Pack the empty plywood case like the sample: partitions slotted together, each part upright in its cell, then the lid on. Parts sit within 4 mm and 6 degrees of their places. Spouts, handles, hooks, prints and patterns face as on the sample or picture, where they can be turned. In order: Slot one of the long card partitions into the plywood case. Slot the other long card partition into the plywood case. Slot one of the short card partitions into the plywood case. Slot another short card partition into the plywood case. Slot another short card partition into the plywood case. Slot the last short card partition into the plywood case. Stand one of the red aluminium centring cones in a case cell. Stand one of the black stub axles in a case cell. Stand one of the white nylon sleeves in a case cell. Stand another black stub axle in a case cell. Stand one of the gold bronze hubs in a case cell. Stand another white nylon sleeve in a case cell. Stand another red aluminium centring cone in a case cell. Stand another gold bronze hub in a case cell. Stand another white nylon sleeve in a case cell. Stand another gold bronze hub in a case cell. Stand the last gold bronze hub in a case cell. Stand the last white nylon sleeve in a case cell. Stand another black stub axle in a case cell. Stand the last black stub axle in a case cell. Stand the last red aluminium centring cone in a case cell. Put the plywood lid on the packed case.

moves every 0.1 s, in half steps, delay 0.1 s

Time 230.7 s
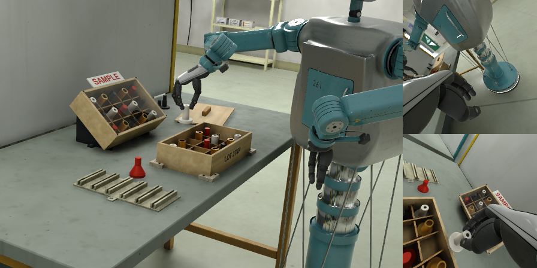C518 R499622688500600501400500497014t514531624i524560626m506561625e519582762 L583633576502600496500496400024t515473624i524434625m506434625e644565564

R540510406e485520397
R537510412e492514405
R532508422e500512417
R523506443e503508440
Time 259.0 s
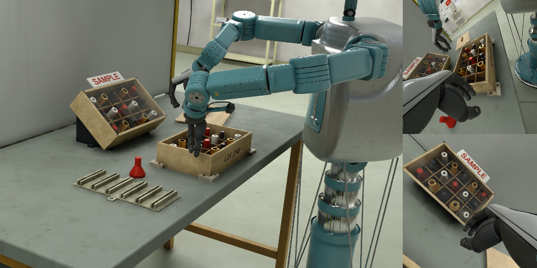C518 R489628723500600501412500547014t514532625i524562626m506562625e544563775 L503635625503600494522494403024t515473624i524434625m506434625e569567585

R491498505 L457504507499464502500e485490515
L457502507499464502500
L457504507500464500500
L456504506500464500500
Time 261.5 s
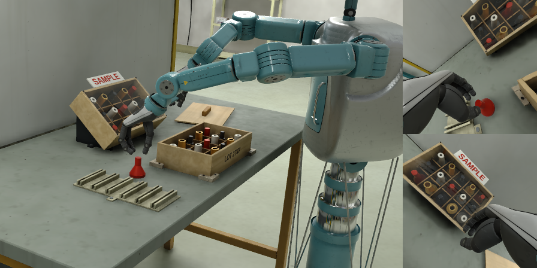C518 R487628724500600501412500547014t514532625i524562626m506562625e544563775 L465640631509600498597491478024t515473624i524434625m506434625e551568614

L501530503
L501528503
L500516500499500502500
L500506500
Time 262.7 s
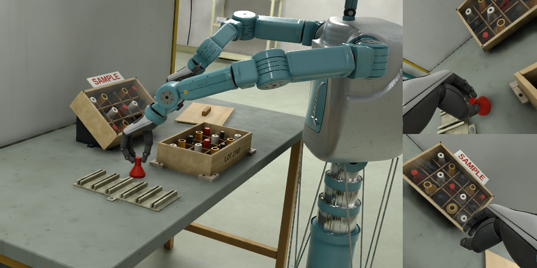C518 R487628724500600501412500547014t514532625i524562626m506562625e544563775 L465647632508600498597492478014t515469625i524441626m506440625e551572615

Lt501494498i499502499m500501499
Lt501489497i499503498m500502498
hold
Li499505499m500503499
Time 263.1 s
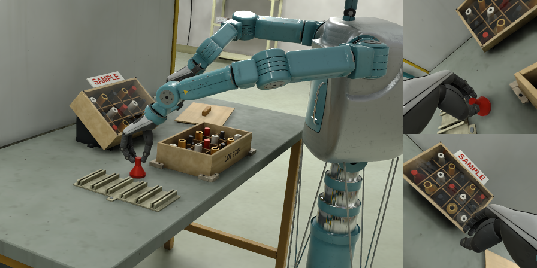C518 R487628724500600501412500547014t514532625i524562626m506562625e544563775 L465647632508600498597492478012t515468624i524441625m506440625e551572615

Li499505499
hold
hold
L500492500
L502484501500502500500
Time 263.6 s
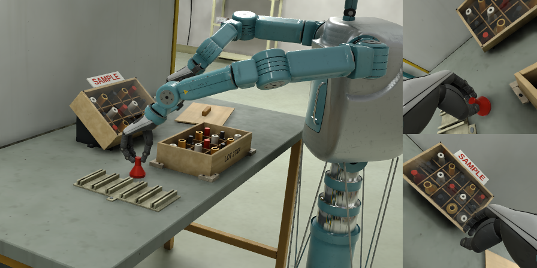C518 R487628724500600501412500547014t514532625i524562626m506562625e544563775 L465646632508600498597492478012t515467624i524441626m506440625e551571614

L508478501500506500500
L519474506500512500500
L533466508500520500500
L546462514500528500500
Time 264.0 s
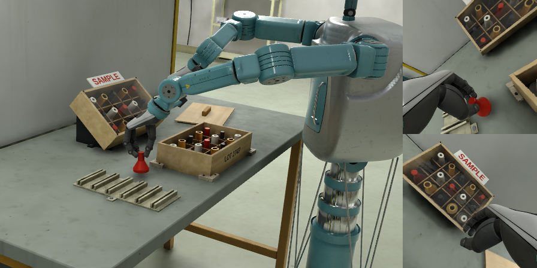C518 R487628724500600501412500547014t514532625i524562626m506562625e544563775 L469641633508600497595492469012t515467624i524441626m506440625e553565608

L554458515500534500500e527456449
L558456517501536498500
L559456515501534498500
L557458514501534498500
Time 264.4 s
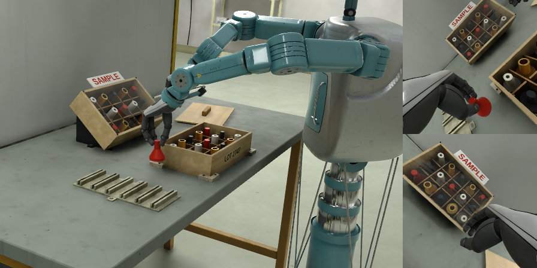C518 R487628724500600500412500547014t514532625i524562626m506562625e544563775 L481632636507600495584492446012t515467624i524441626m506440625e559557597

L551462514501532498500
L544470513501528498500
L543478512500526500500
L543486512500526500500e517492481
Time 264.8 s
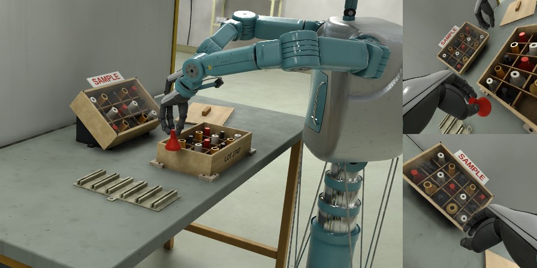C518 R487628724500600501412500547014t514532625i524562626m506562625e544563775 L492625639505600494570492429012t515467624i524441626m506440625e565555590

L549492513501530498500e517496481
L556498516501534498500e518504480
L559500515501536498500e521504478
L557500514500534500500
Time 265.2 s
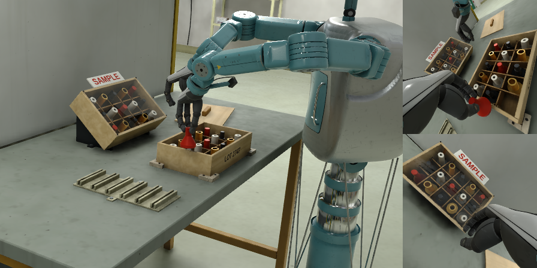C518 R487628724500600501412500547014t514532625i524562626m506562625e544563775 L503624642504600493551492414012t515467624i524441626m506440625e569555586

L554500515500532500500
L546502514501528498500
L535502511501522498500
L524502506501514498500
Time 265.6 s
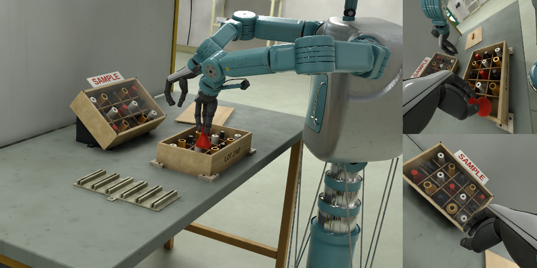C518 R487628724500600501412500547014t514532625i524562626m506562625e544563775 L513625644502600492532492405012t515467624i524441626m506440625e572556583

hold
hold
L500500500500500500500
hold
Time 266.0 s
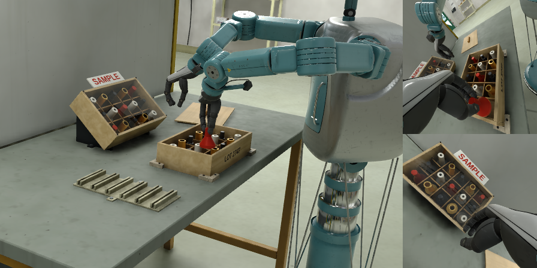C518 R487628724500600501412500547014t514532625i524562626m506562625e544563775 L515625645502600492529492405012t515467624i524441626m506440625e572556582

L500502500
L499512502504500502500
L501526503505500502500
L502544501
L500556500
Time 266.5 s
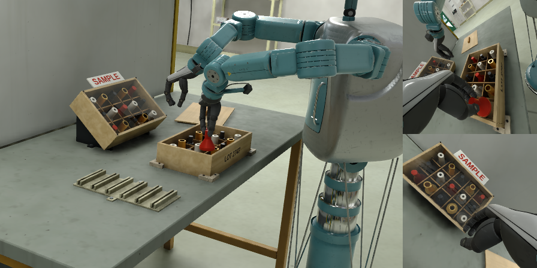C518 R487628724500600501412500547014t514532625i524562626m506562625e544563775 L515629645501600495529494404012t515467624i524441626m506440625e572560582

L499558502e493522506
L500554500e490520509
L500542500e496516505
L500532500e496514505
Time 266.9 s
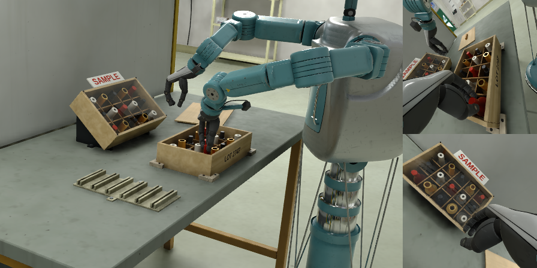C518 R487628724500600501412500547014t514532625i524562626m506562625e544563775 L515641645502600495529494404012t515467624i524441626m506440625e570565584

L498520499501500503500
L500512500
L500504500
hold
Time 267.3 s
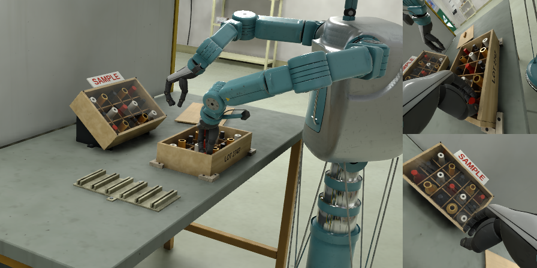C518 R487628724500600501412500547014t514532625i524562626m506562625e544563775 L515645645500600495529495404012t515467624i524441626m506440625e570566584

hold
L500504500t500496499i500502499m500502499
Lt501500500i500499500m500500501
Lt500501500m500499500
Lt500502500i500498500m500498500
Li500498500m500498500
Lm500498500
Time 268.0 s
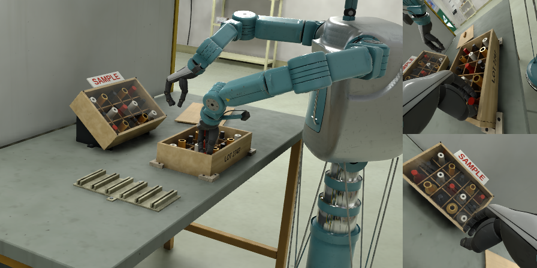C518 R487628724500600501412500547014t514532625i524562626m506562625e544563775 L515645645500600495529495404016t515470624i524439626m506438625e570566584

R501500503t501498500i500502500m500502500 L500498500
R505504513t501493500i500507500m500507500 L500486500
R511506529500498500500 L499472497
R520510553500494500500 L496456489i500498500
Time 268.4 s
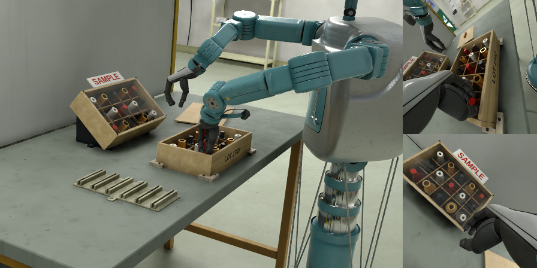C518 R489628727500600501411500546025t515527625i524567626m506567625e545563778 L515643645500600495529495404017t515470624i524438626m506437625e570565584

R526514570500492500500 L492446474
R530518586500492500500e532498585 L484454451503500499500
R534520592500492500500e542496589 L475466428e518496484
R535520594500492500500e550500590 L471476417504500500500e516500488
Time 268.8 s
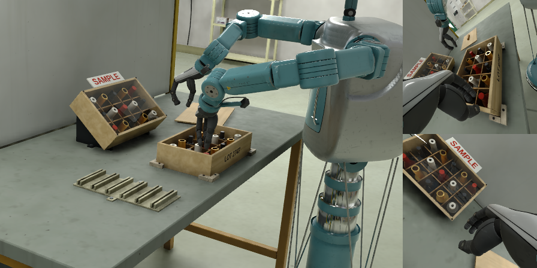C518 R495632744499600501409499541028t515526625i524569626m506569625e552563796 L511633635501600496529496404018t515470624i524436626m506437625e574563580

R535520594499492502500e557504584 L471478417504500500500e510502491
R535520594500492500500 L475482423
R535520594500492500500 L477486433502500501500
R534520596502492501500 L483490451502500501500
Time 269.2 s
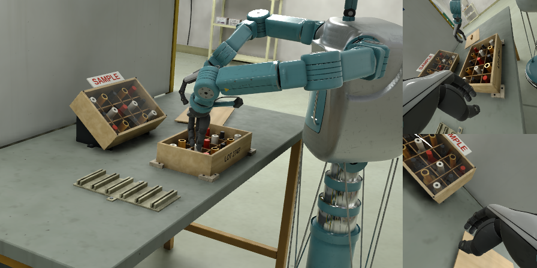C518 R503636765498600500406498535028t515526625i524569626m506569625e566564814 L505629618500600499529499404018t515470624i524436626m506437625e576564579

R535520594502490501500 L490492469
R535520594500490500500e580504556 L496496485500500500500
R535520594500492500500e583498550
R533518593499492502500
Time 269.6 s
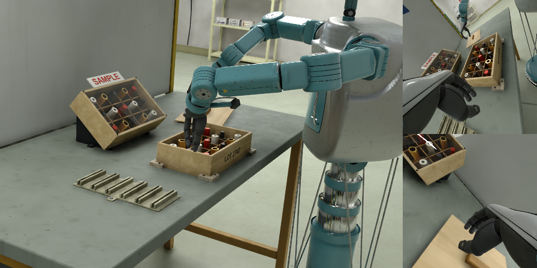C518 R510641785498600501404498528028t515526625i524569626m506569625e583565827 L504628614500600500529500404018t515470624i524436626m506437625e576564579

R531518588499492502500 Lm500499500
R526516575500494500500
R520514557500496500500
R513514534
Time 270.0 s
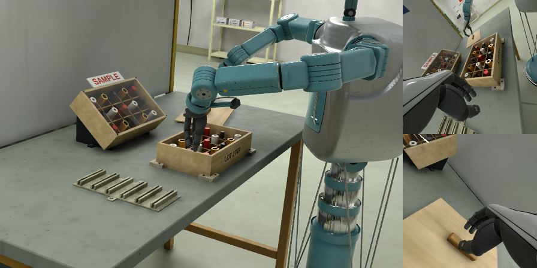C518 R516644802497600500403497523028t515526625i524569626m506569625e598567832 L504628614500600500529500404019t515470624i524436626m506436625e576564579

R507514518502498501500
hold
hold
hold
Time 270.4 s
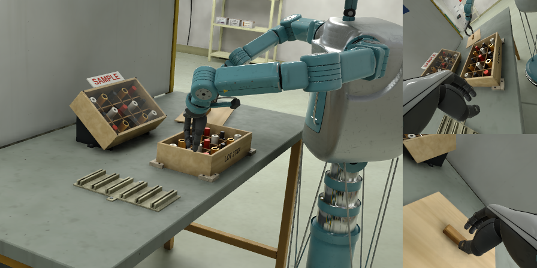C518 R517646804497600501403496523028t515526625i524569626m506569625e600567833 L504628614500600500529500404019t515470624i524436626m506436625e576564579

R500510500
R500520500
R498526499
R498526499
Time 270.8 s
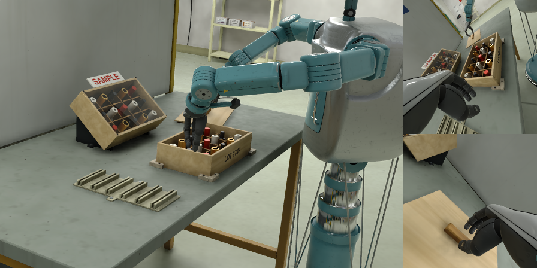C518 R517649804497600501403497523028t515526625i524569626m506569625e598568832 L504628614500600500529500404019t515470624i524436626m506436625e576564579

R500524500
R500518500
R500512500
R500504500
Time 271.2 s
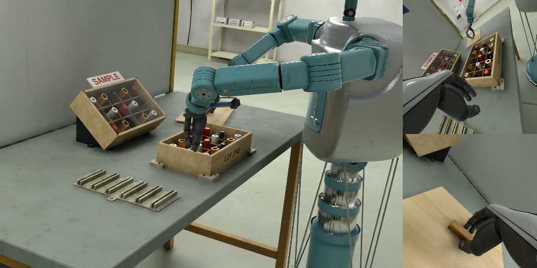C518 R517653804497600501403497523028t515526625i524569626m506569625e596569832 L504628614500600500529500404019t515470624i524436626m506436625e576564579

hold
Rt500505500i500497500m500497500
Rt500507500i500494500m500495500
Rt500507500
Rt500506500i500494500m500495500
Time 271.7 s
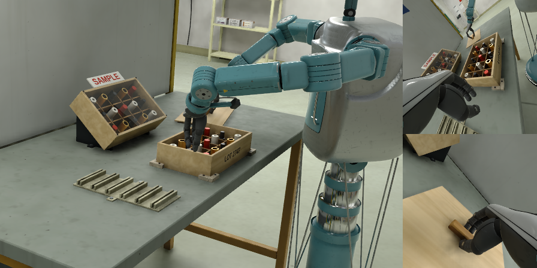C518 R517653804497600501403497523019t515531625i524565626m506565625e596569832 L504628614500600500529500404019t515470624i524436626m506436625e576564579

Rt500500499i500494500m500495500
Rt500502499i500498499m500499500
Rt500511497i499496498m500497498
Rt501520494i498493497m500495497
Rt502524492i498490497m500492496
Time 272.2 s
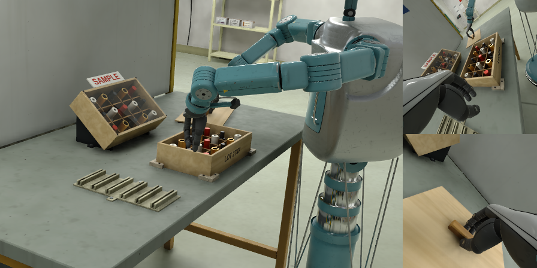C518 R517654804497600501403497523015t515532625i524562625m506562625e596569832 L504628614500600500529500404019t515470624i524436626m506436625e576564579

hold
Ri498489496m499491496
Rt502521492
hold
R500498500
R500492500
R501482498
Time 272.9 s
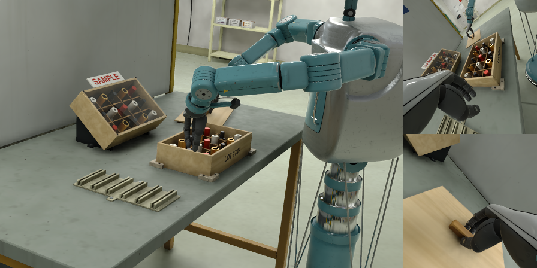C518 R517653804497600501403497523013t515534624i523562625m506563625e596569832 L504628614500600500529500404019t515470624i524436626m506436625e576564579

R499472487
R499468469500502500500
R498462445500504500500
R498458420502504501500e462492487
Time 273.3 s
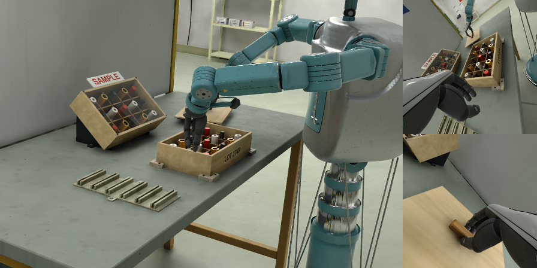C518 R517647797497600501403497524013t515534624i523562625m506563625e595568831 L504628614500600500529500404019t515470624i524436626m506436625e576564579

R498454407501506503500e445486480
R500452402501506503500
R500452402502506501500
R498454401500506500500
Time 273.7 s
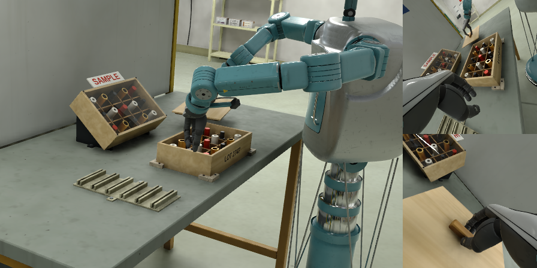C518 R517637777495600502404495528013t515534624i523562625m506563625e582565826 L504628614500600500529500404019t515470624i524436626m506436625e576564579

R498458401500506500500
R499466403502506501500e419482440
R500478402502506501500e417488426
R498488396501506503500e418498413
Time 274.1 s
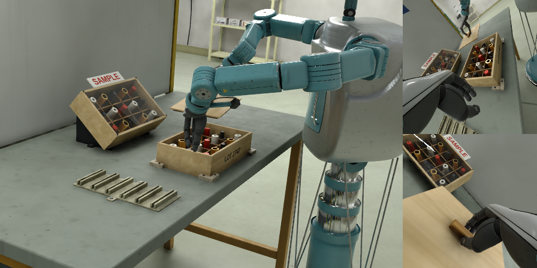C518 R516630755495600503406494533013t515534624i523562625m506563625e564562813 L504628614500600500529500404019t515470624i524436626m506436625e576564579

R499496390501506503500e421504401
R499496390502506501500e430506392
R499494390502506501500e441508391
R499494390501506503500e452508387
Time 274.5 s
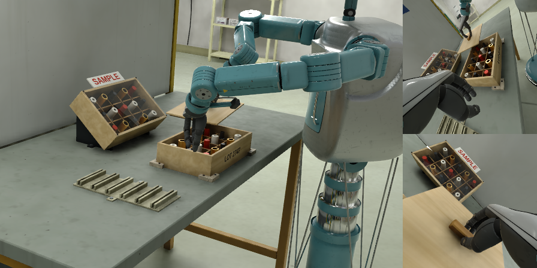C518 R515629732494600505408492537013t515534624i523562625m506563625e549564790 L504628614500600500529500404019t515470624i524436626m506436625e576564579

R501496391501504503500e463510387
R499494390499504502500e474510387
R499492390499506502500e484510383
R501494391501506503500e493510383
